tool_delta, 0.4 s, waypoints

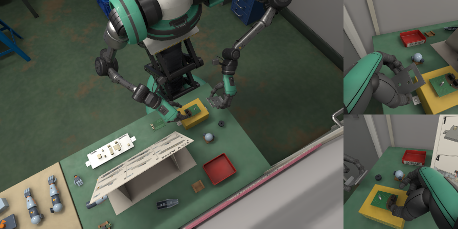R -3 946 432, 57 76 32, 49 0 -87, 26, tips 15 18 124, 15 75 125, 6 43 74, -10 40 66, -21 39 60. L 154 966 489, -50 82 -28, -48 0 88, 51, tips 15 -12 124, 24 -78 125, 7 -78 125, -10 -42 56, -22 -42 51. Base. Camera 1070, -5 91 40, 100 6 0

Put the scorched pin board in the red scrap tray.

R490501546500499500499t500500500i500500500m500500500r500500500l500500499 L500500500500500500485t501485498i499508499m500508498r500500500l501500500 B500500500
